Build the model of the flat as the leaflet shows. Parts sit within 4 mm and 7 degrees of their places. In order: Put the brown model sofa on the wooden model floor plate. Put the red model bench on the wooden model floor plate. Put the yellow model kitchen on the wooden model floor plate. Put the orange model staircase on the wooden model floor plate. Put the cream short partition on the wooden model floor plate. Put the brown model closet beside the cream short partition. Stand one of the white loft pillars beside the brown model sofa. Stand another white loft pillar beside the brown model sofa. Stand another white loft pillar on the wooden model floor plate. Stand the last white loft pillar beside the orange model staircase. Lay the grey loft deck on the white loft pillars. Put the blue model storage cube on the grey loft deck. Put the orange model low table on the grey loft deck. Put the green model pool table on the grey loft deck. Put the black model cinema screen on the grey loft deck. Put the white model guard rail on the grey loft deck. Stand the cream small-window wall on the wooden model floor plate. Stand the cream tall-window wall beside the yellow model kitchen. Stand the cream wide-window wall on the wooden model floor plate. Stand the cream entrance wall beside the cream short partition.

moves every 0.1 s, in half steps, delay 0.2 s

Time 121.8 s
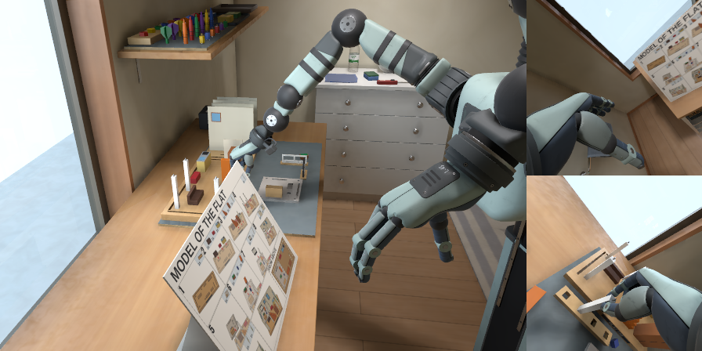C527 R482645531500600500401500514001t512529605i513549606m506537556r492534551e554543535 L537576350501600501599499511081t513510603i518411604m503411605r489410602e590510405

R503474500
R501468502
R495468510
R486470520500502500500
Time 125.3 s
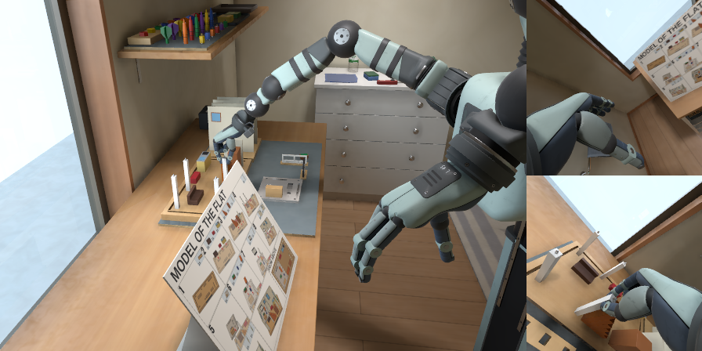C527 R469640549499600499402499521001t513530605i513549606m506537555r492535549e551550537 L537576350501600501599499511081t513510603i518411604m503411605r489410602e590510405

R503484497
R503484497
hold
hold
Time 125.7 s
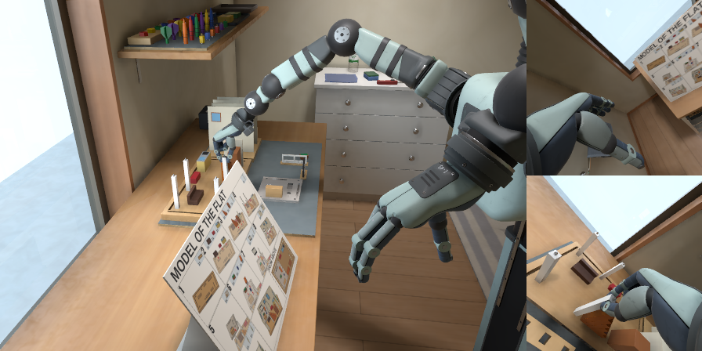C527 R469639549499600499402500521001t513530605i513549606m506537555r492535549e552549537 L536576350501600501599499511081t513510603i518411604m503411605r489410602e590510405

hold
R502500499501496504500
R503500500501494504500
R504500502501494504500
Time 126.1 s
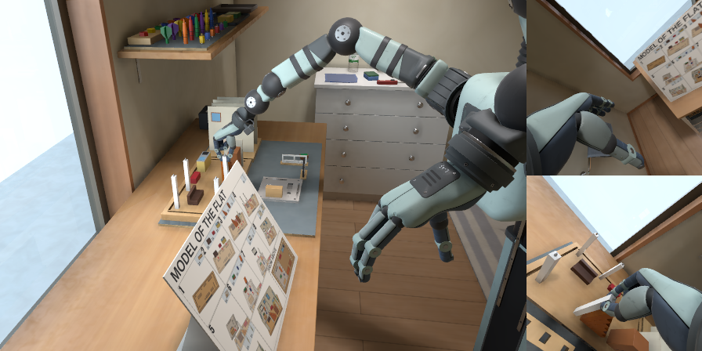C527 R469638549498600500402498520001t513530605i513549606m506537555r492535549e552549538 L537576350501600501599499511081t513510603i518411604m503411605r489410602e590510405

R503500500501494504500
hold
hold
hold
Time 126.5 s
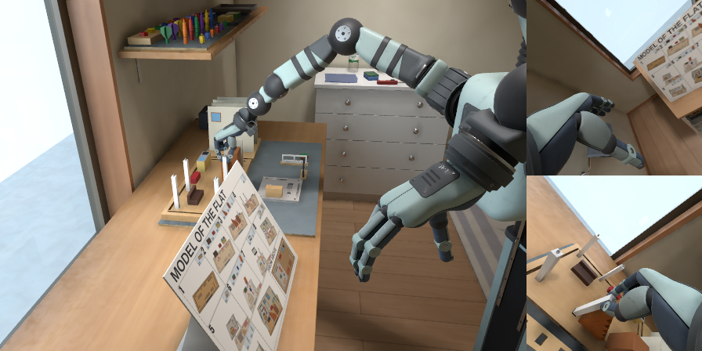C527 R469639549496600500401496516001t513530605i513549606m506537555r492535549e553549539 L537576350501600500599499511081t513510603i518411604m503411605r489410602e590510405

R503500500
R503502500500498500500
R502508499
R503512497
R503508497
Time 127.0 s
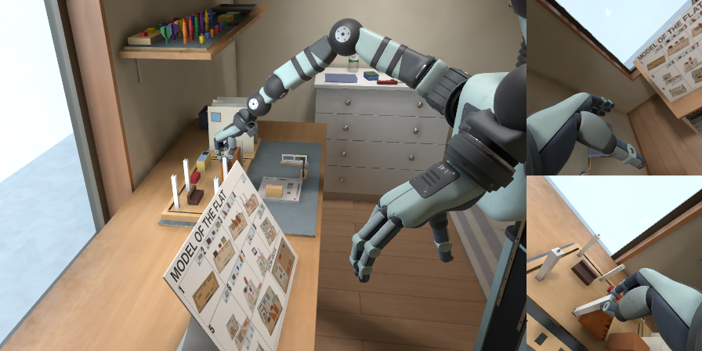C527 R469640550496600500401496515001t513530605i513549606m506537555r492535549e552550539 L537576350501600501599499511081t513510603i518411604m503411605r489410602e590510405

hold
hold
R503504497
R502510499
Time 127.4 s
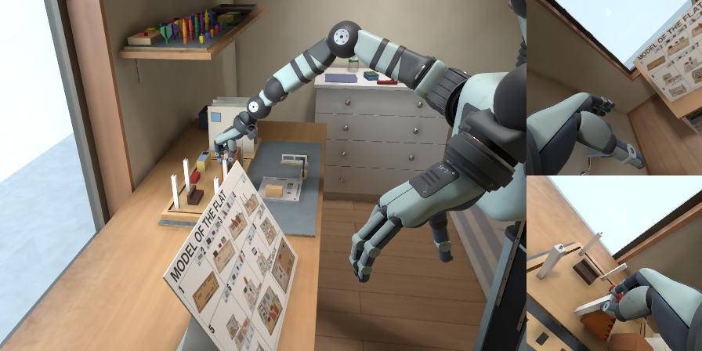C527 R469641550496600500401496515001t513530605i513549606m506537555r492535549e552551539 L536576350501600501599499511081t513510603i518411604m503411605r489410602e590510405

R502512499t500509498i502490497
R502508499t500506498i501492498
R503504500t500502499i500498499
Rt501500500i500501500
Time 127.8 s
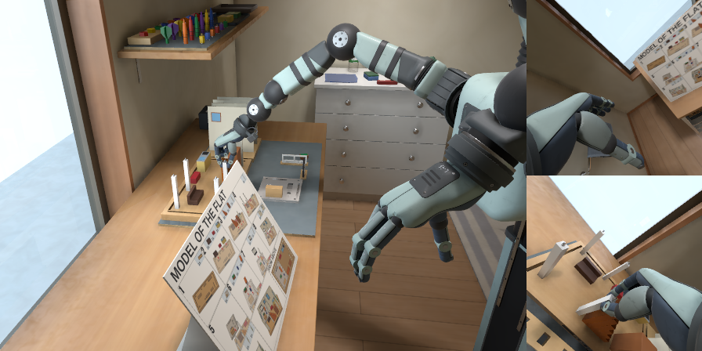C527 R469644549496600500401496515001t513529605i513549606m506537555r492535549e551552539 L536576350501600501599499511081t513510603i518411604m503411605r489410602e590510405

Ri500501500
Rt500499500i500501500
R502498499i500501500
Rt500497500i500503500
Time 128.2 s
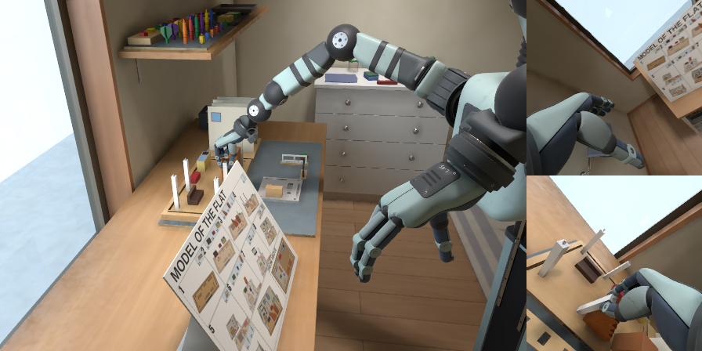C527 R469644550496600500401496515003t513528605i513551606m506537555r492535549e551553539 L537576350501600501599499511081t513510603i518411604m503411605r489410602e590510405

Rt500494499i499506499m500500502r500499502
Rt500496499i500505499m500500503r500499504
Rt500498500i500502500r500499505
R503496497r500500504
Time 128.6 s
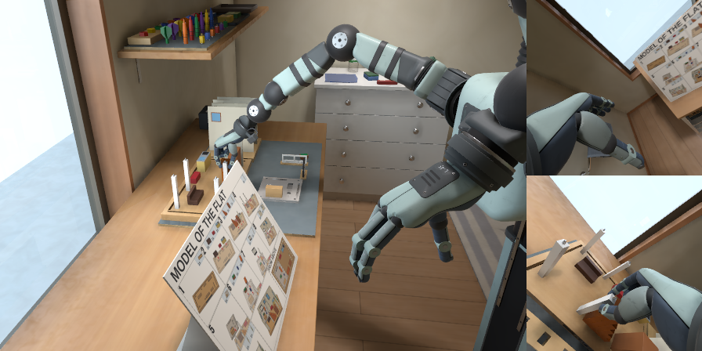C527 R469644550496600500401496515010t513523604i513556605m506537556r492534551e551553539 L537576350501600501599499511081t513510603i518411604m503411605r489410602e590510405

R503488497i500499500m500500502
R502478499
R502468499r500500501
R504464499m499500502
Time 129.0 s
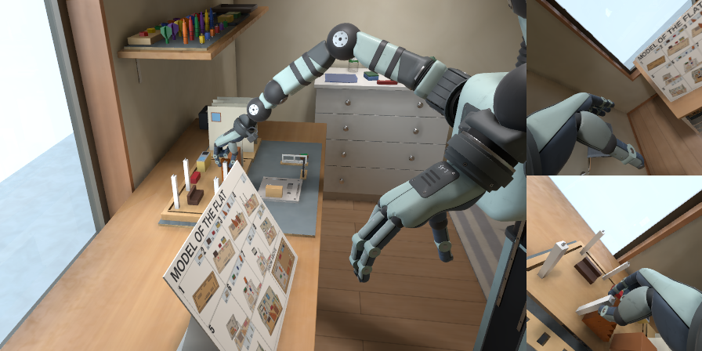C527 R469642550496600500401496515010t513523605i513556606m506537559r492534555e552551539 L536576350501600501599499511081t513510603i518411604m503411605r489410602e590510405

R504476499
Rm500500502
R502498499m500500502
hold
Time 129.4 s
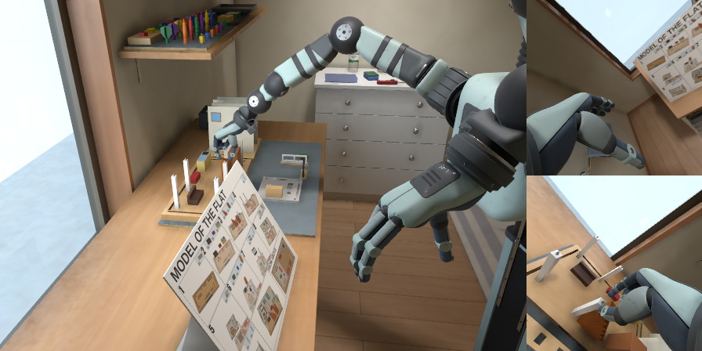C527 R469637550496600500401496515010t513523605i513556605m505536560r492534555e553548539 L537576350501600501599499511081t513510603i518411604m503411605r489410602e590510405

hold
Rt499499500i500501500m500500501
Rt499493501i500509502m500501509
Rt499482502i501519502m499508526
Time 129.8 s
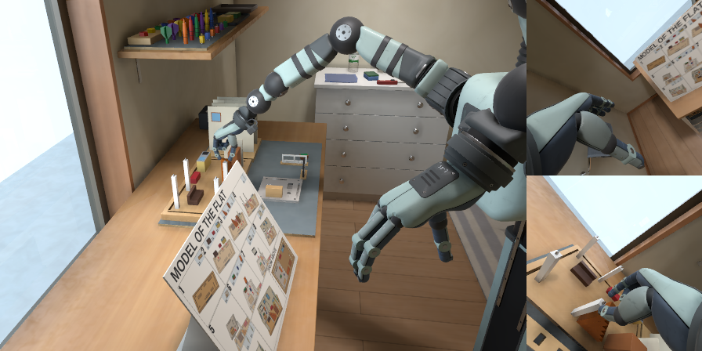C527 R469638550496600500401496515010t513523605i513556605m505536562r492534555e553548539 L536576350501600501599499511081t513510603i518411604m503411605r489410602e590510405

Rt500473500i504526500m499532539
Rt501474497i505524497m499544533
Ri506515497m501542516
Rm501526503
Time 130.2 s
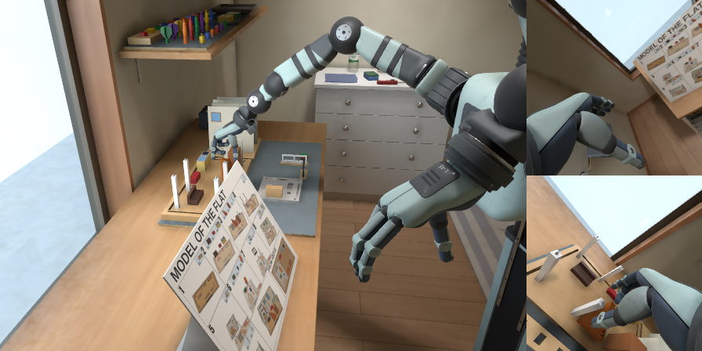C527 R469638550496600500401496515062t512498606i516583606m504563603r492534555e553548539 L536576350501600501599499511081t513510603i518411604m503411605r489410602e590510405

Rm501512499
hold
hold
hold
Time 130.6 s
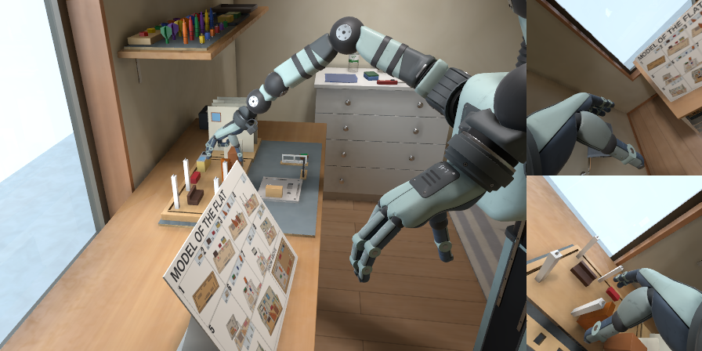C527 R469638550496600500401496515080t513490603i520589604m505589605r492534555e553548539 L537576350501600501599499511081t513510603i518411604m503411605r489410602e590510405

hold
R520492501500524500500t500507501i500495501m500498500
R539486503502548499500t500510501i500491501m500494500
R551486501502562499500t499512501i500489501m500491500
R555496500499568498500t499512500i500490500m500490500
R558506500499570498500t500512500i500490500m500489500
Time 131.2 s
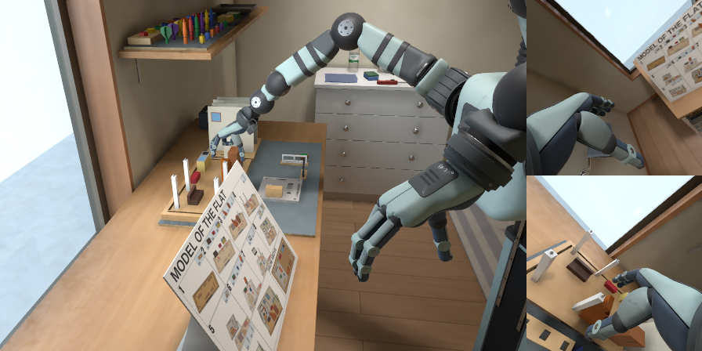C527 R474636550497600501407496538073t513498604i520582605m505585605r492534555e554543536 L536576350501600500599499511081t513510603i518411604m503411605r489410602e590510405

R558518500500570497500t500512500i500490500m500489500e482506473
R561528497499570498500t500507500i500489500m500489500
R565536496499572498500t500506500i500490500m500489500
R567542495499570498500i500495500m500495500
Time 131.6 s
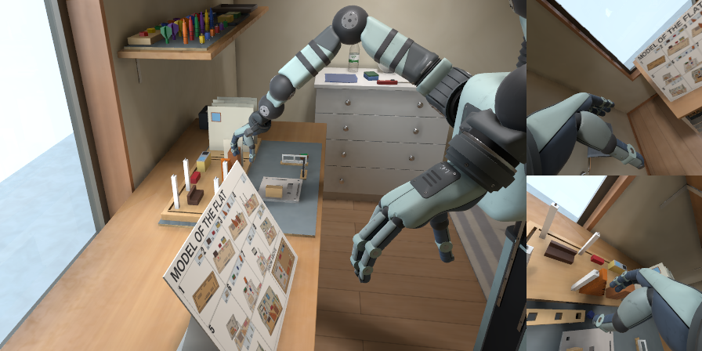C527 R486639550498600502439498579046t513512604i520569605m505572605r492534555e552543531 L537576350501600501599499511081t513510603i518411604m503411605r489410602e590510405

R567548495499570498500t500503500i500497500m500495500
R561550494499566498500t500500501i500499500m500499500
R556552494499560498500t500503500i500497500m500497500r500500499
R544546496498546501500t500501500i500499500m500499500r500500501
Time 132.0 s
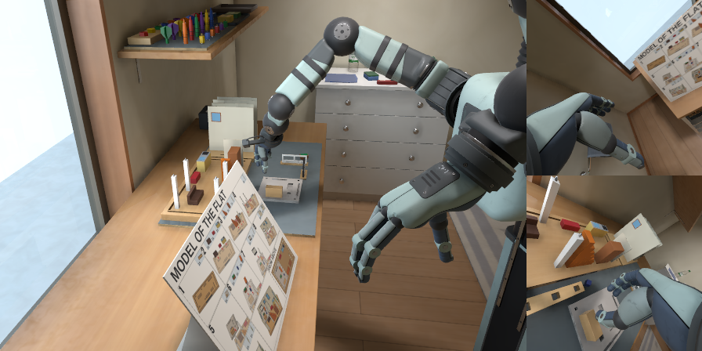C527 R500648550500600501486499599034t513516604i520562605m505563605r492534555e546551526 L537576350501600501599499511081t513510603i518411604m503411605r489410602e590510405

R531538497498530501500t500502500i500499500r500500501
R517520498500514500500t500501500i500501500m500499500
hold
hold
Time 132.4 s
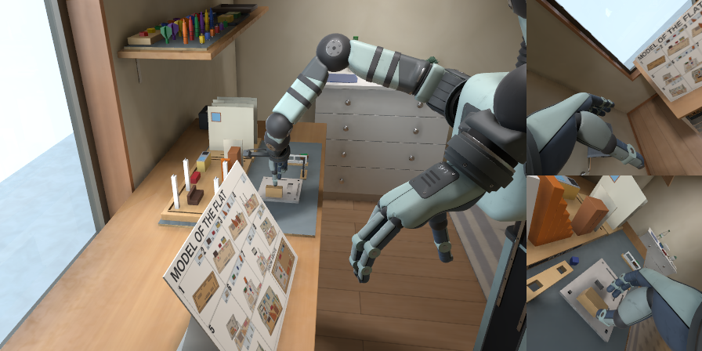C527 R509658549500600500516500599031t513517605i520560605m505562605r492534556e543558526 L536576350501600501599499511081t513510603i518411604m503411605r489410602e590510405

R502510499
R502522499
R502526499
R500522500t500501500i500499500m500499500
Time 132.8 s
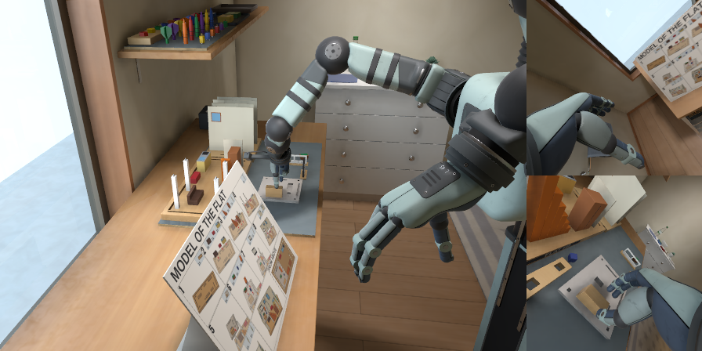C527 R509660549500600500517500599030t513518605i520561605m505561605r492534556e542560525 L537576350501600501599499511081t513510603i518411604m503411605r489410602e590510405

R502516499
R502510499
hold
hold
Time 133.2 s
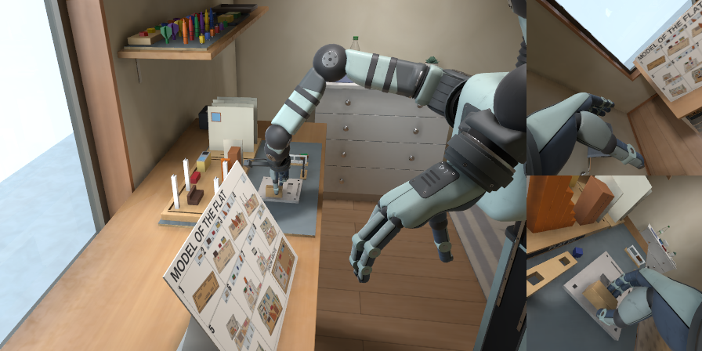C527 R509665549500600500517500599029t513519605i520560605m505560605r492534556e542563524 L536576350501600501599499511081t513510603i518411604m503411605r489410602e590510405

Rt500502500i500498500m500499500
Rt500506500i500495500m500495500
Ri500495500
Rt500505500i500494500m500495500
Rt500505500i500494500m500495500
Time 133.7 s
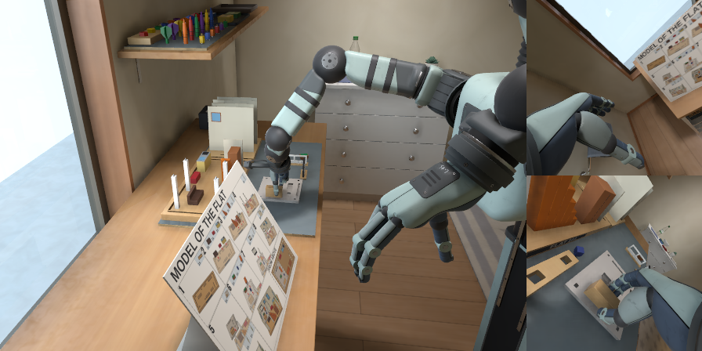C527 R509665549500600500517500599022t513522605i520557606m505557605r492534556e542563524 L537576350501600501599499511081t513510603i518411604m503411605r489410602e590510405

Rt500501500i500499500m501497500
Rt501510497i499496498m500497498r500500499
Rt502520493i498491497m500493496r500500497
Rt503526489i498487496m499489495
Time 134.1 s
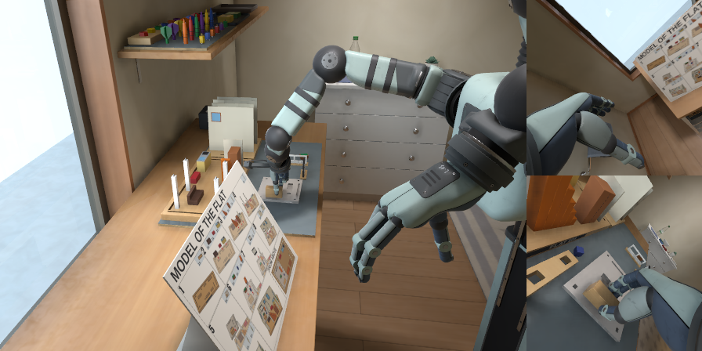C527 R509665549500600500517500599017t513524605i520554606m505554605r492534556e542563524 L537576350501600501599499511081t513510603i518411604m503411605r489410602e590510405

Ri498487496r500500497
Ri498486495m499488495r500500498
Rt502524490m500488495r500500498
Rr500500498
hold
R502492499r500500498
